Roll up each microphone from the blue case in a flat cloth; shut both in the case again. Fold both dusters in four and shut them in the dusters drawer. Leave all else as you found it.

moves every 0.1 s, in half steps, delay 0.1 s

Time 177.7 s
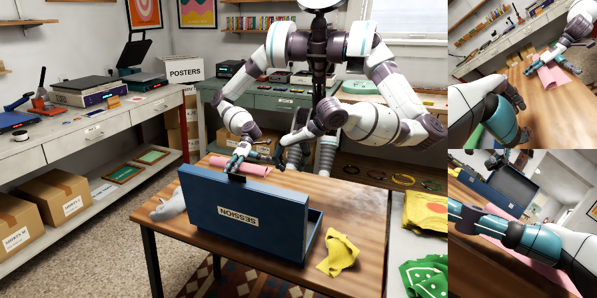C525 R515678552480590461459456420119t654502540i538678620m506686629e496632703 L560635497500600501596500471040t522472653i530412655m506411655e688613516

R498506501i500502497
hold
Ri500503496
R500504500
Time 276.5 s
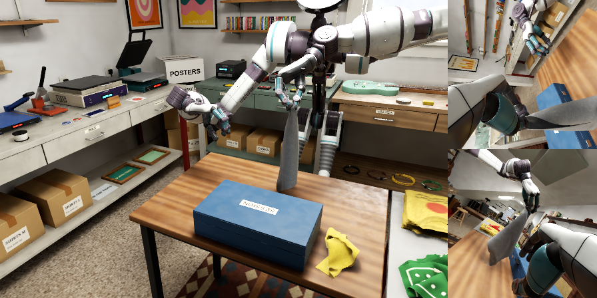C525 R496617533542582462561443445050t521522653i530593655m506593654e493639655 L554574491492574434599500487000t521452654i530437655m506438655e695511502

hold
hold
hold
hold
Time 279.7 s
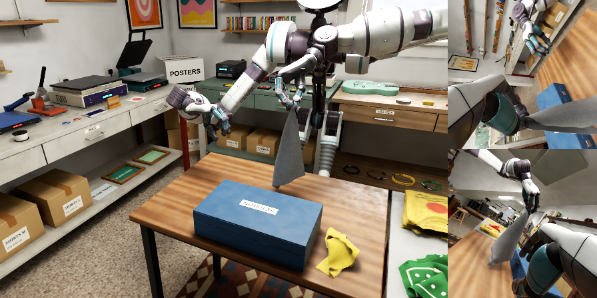C525 R496617533542582462561443445050t521522653i530593655m506593654e493639655 L554574491492574434599500487000t521452654i530437655m506438655e695511502

hold
hold
hold
hold
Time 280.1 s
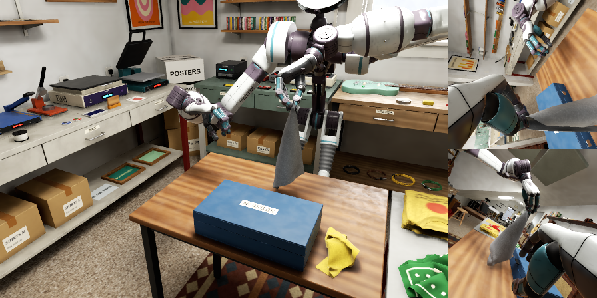C525 R496617533542582462561443445050t521522653i530593655m506593654e493639655 L554574491492574434599500487000t521452654i530437655m506438655e695511502

hold
hold
hold
hold
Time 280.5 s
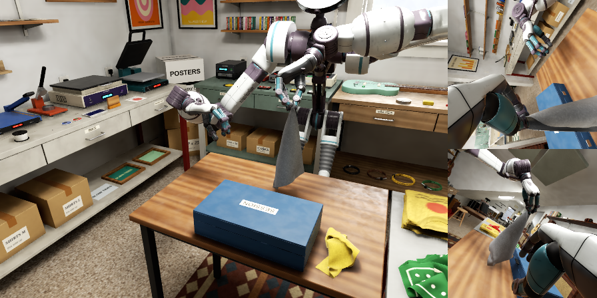C525 R496617533542582462561443445050t521522653i530593655m506593654e493639655 L554574491492574434599500487000t521452654i530437655m506438655e695511502

hold
hold
hold
hold
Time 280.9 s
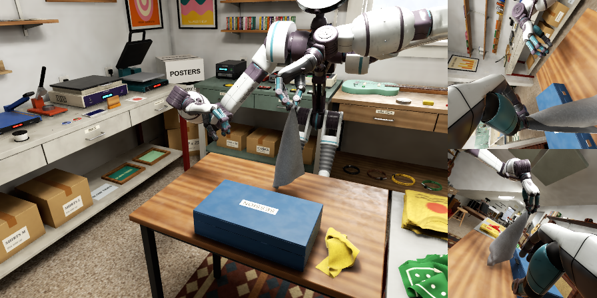C525 R496617533542582462561443445050t521522653i530593655m506593654e493639655 L554574491492574434599500487000t521452654i530437655m506438655e695511502

hold
hold
hold
hold
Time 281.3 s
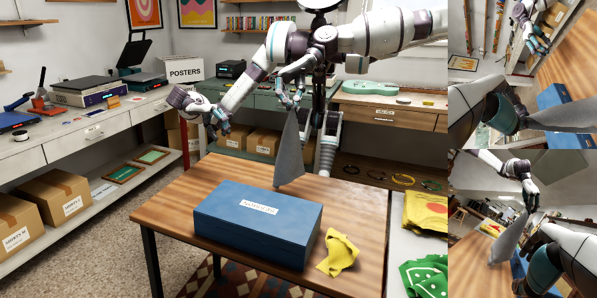C525 R496617533542582462561443445050t521522653i530593655m506593654e493639655 L554574491492574434599500487000t521452654i530437655m506438655e695511502

hold
hold
hold
hold
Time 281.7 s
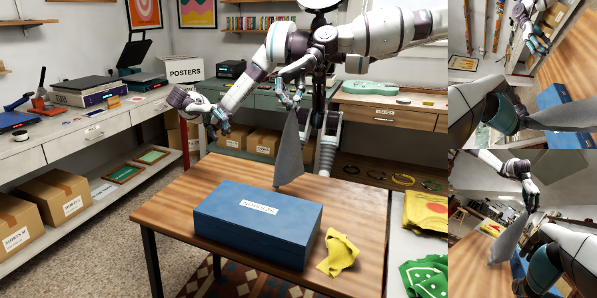C525 R496617533542582462561443445050t521522653i530593655m506593654e493639655 L554574491492574434599500487000t521452654i530437655m506438655e695511502

hold
hold
hold
hold
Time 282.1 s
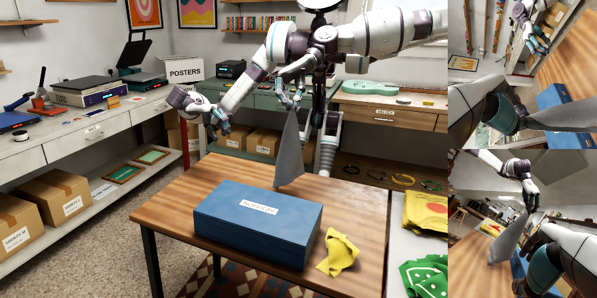C525 R496617533543582462561443445050t521522653i530593655m506593654e493639655 L554574491492574434599500487000t521452654i530437655m506438655e695511502

hold
hold
hold
hold
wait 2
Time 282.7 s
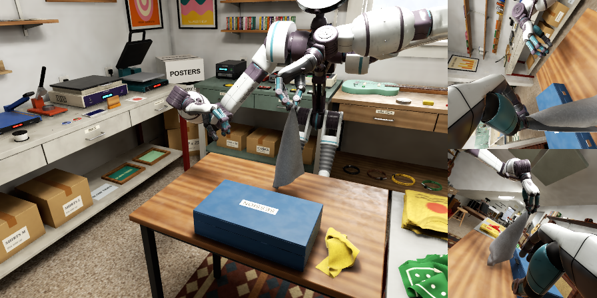C525 R496617533542582462561443445050t521522653i530593655m506593654e493639655 L554574491492574434599500487000t521452654i530437655m506438655e695511502

hold
hold
hold
hold
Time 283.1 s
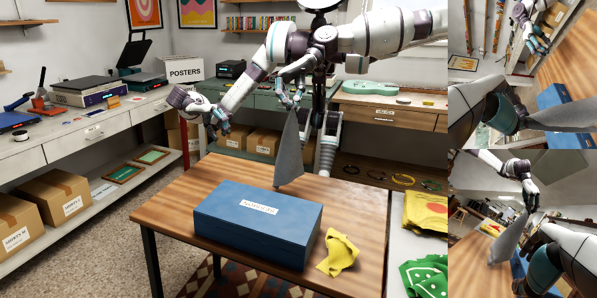C525 R496617533542582462561443445050t521522653i530593655m506593654e493639655 L554574491492574434599500487000t521452654i530437655m506438655e695511502

hold
hold
hold
hold
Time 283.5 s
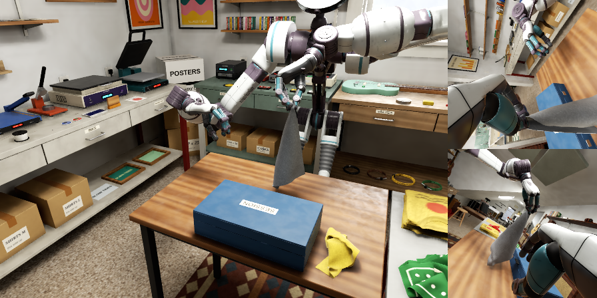C525 R496617533542582462561443445050t521522653i530593655m506593654e493639655 L554574491492574434599500487000t521452654i530437655m506438655e695511502

hold
hold
hold
hold
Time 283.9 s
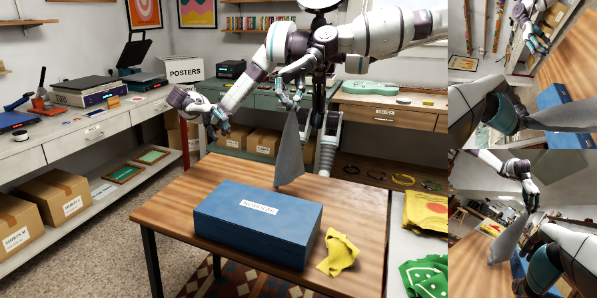C525 R496617533543582462561443445050t521522653i530593655m506593654e493639655 L554574491492574434599500487000t521452654i530437655m506438655e695511502

hold
hold
hold
hold
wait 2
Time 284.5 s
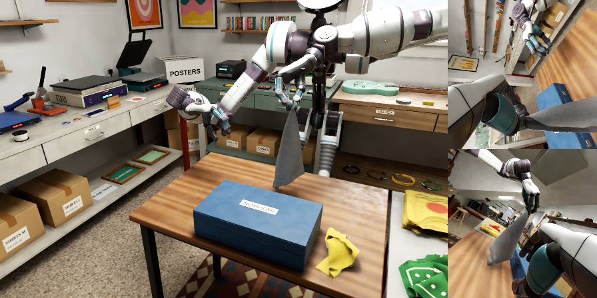C525 R496617533543582462561443445050t521522653i530593655m506593654e493639655 L554574491492574434599500487000t521452654i530437655m506438655e695511502

hold
hold
hold
hold
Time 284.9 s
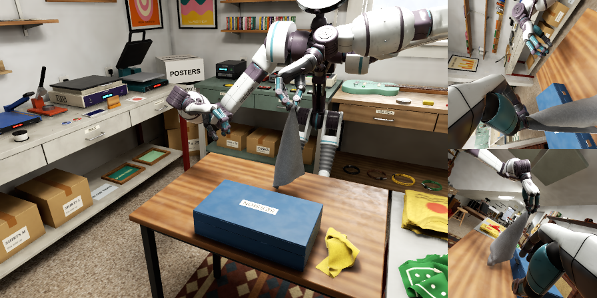C525 R496617533543582462561443445050t521522653i530593655m506593654e493639655 L554574491492574434599500487000t521452654i530437655m506438655e695511502

hold
hold
hold
hold
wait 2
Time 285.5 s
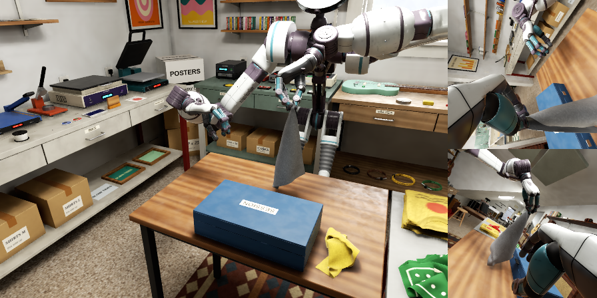C525 R496617533542582462561443445050t521522653i530593655m506593654e493639655 L554574491492574434599500487000t521452654i530437655m506438655e695511502

hold
hold
hold
hold
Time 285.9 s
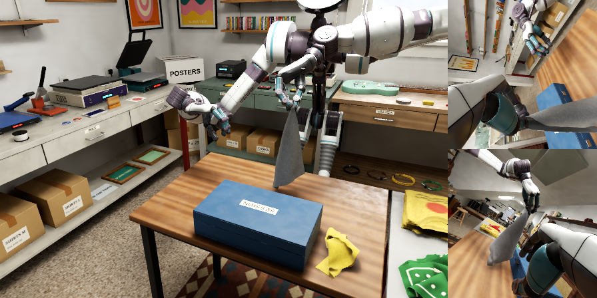C525 R496617533542582462561443445050t521522653i530593655m506593654e493639655 L554574491492574434599500487000t521452654i530437655m506438655e695511502

hold
hold
hold
hold
hold
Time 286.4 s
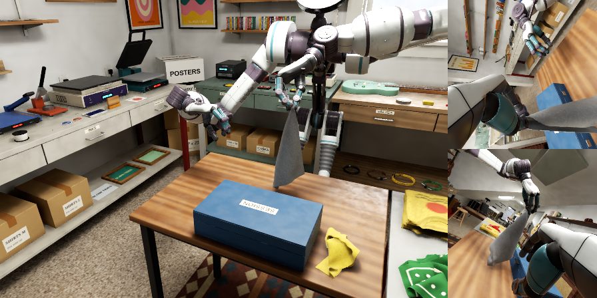C525 R496617533542582462561443445050t521522653i530593655m506593654e493639655 L554574491492574434599500487000t521452654i530437655m506438655e695511502

hold
hold
hold
hold
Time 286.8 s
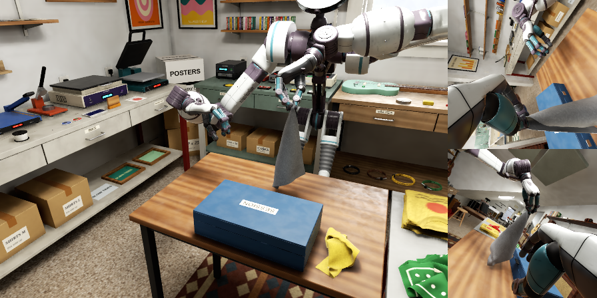C525 R496617533542582462561443445050t521522653i530593655m506593654e493639655 L554574491492574434599500487000t521452654i530437655m506438655e695511502

hold
hold
hold
hold
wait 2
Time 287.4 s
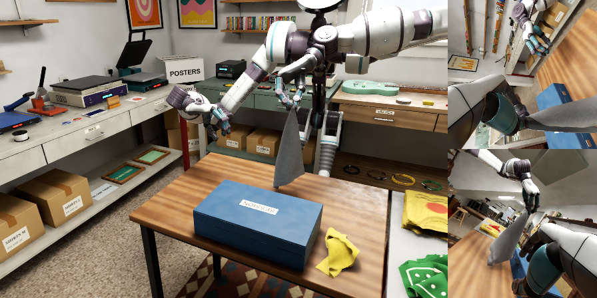C525 R496617533542582462561443445050t521522653i530593655m506593654e493639655 L554574491492574434599500487000t521452654i530437655m506438655e695511502

hold
hold
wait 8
Rt500504500i500496500m500497500 L499498498
R504500500499500503500t500503500i500498500m500499500 L497494499500498500500
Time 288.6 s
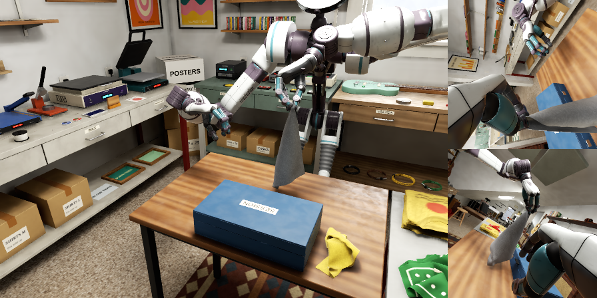C525 R496617533543582462561443445050t521523653i530593655m506593654e493639655 L554574491492574434599500487000t521452654i530437655m506438655e695511502

R509498500497500506500t501510499i500493499m500497500 L495486498500494500500
R514498502495500512500t500502500i500497500 L492480497500492500500
R517498502494502514500t500504499i500496499 L489476497500492500500
R521498501495502516500t500511498i500492499m500495499 L489476497500490500500
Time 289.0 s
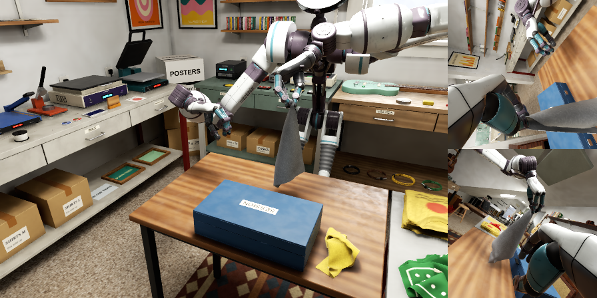C525 R497616533538583460564445447039t522529653i530587654m506590654e493639656 L553571490494574433600500491000t521452654i530437655m506438655e694510502

R522498500492500515500t500498500i500501500m500499500 L490480498500488500500e474478502
R522498500492500515500 L489482497500488500500
R521500501492500515500 L489484497499490498500
R521500501493500517500 L489486497499490498500
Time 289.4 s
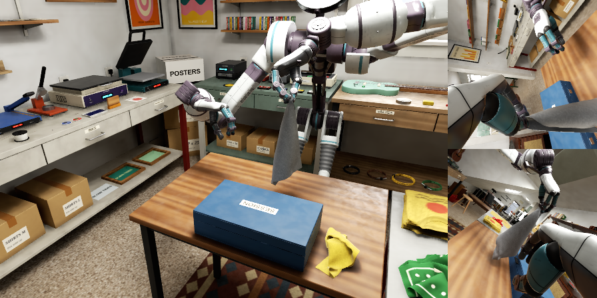C525 R501616533528585455569450449038t522529653i530587654m506588654e494639658 L551567490499574433600500499000t521452654i530437655m506438655e689506503

R521498501493500517500 L490488498500488500500
R522496500493500517500 L490492498500488500500
R521498501495502516500 L490494498498488501500
R521500501494500514500 L492496497498488501500
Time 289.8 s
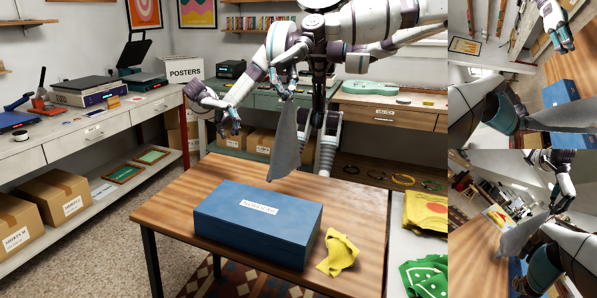C525 R505616533518585451575456451040t522528653i530588654m506588654e494640660 L550565489505575434600500506000t521452654i530437655m506438655e684504502

R523500501492500515500 L490496498500488500500
R522500500492500515500 L490496498499488498500
R522498500493500517500 L490496498500488500500
R521498501493500517500e506506503 L493498499500488500500
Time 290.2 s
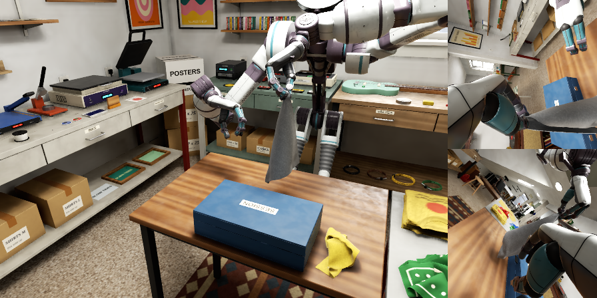C525 R509616533508584447579462452040t522528653i530588654m506588654e495640662 L548564489510574434599500515000t521452654i530437655m506438655e679502502

R521498501493502517500 L492498497500488500500
R522500500492502515500 L492498497499488498500e471484504
R522500500494500514500 L490496498497486499500
R521502502495500516500 L489496501498488501500
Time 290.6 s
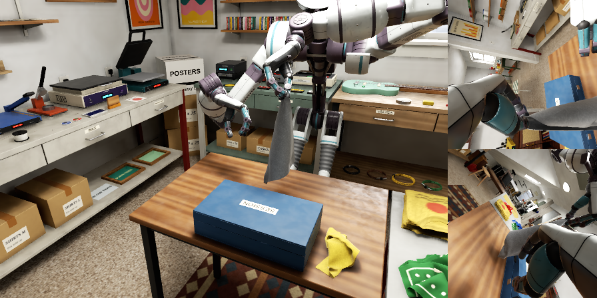C525 R513615532498582443583469453040t522528653i530588654m506588654e496641663 L547564488516574435597499523000t521452654i530437655m506438655e674501502

R521500502493500517500 L491496500500488500500
R522500500493500517500 L492496497500488500500
R524500499492500515500 L492496497500488500500
R524500499492500515500 L490498498500488500500
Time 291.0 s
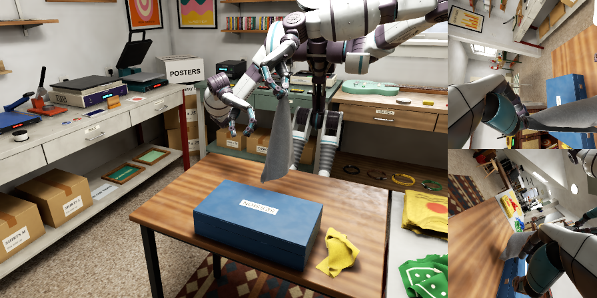C525 R517616533489579439586477454040t522528653i530588654m506588654e497642665 L545563488521574436595500531000t521452654i530437655m506438655e669499503

R528500497491498514500 L490498498500488500500
R531500495489498514500 L492498497500488500500
R533500494489498513500e520516499 L492498497500488500500
R537500492489496513500e522516500 L492498497499488498500
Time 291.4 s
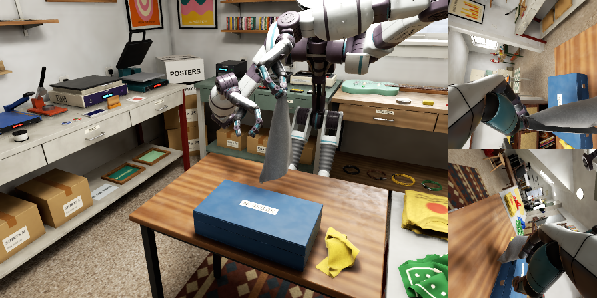C525 R522615532481573434588483456040t522528653i530588654m506588654e498643665 L543563488526575439592500539000t521452654i530437655m506438655e664498503

R538500491488496511500e521516498 L490496498499488498500
R539500489488496511500e522514500 L490494498498488501500
R540504491488496511500e522516500 L491500500500488500500
R539500489486496512500e522514500 L492496497500488500500
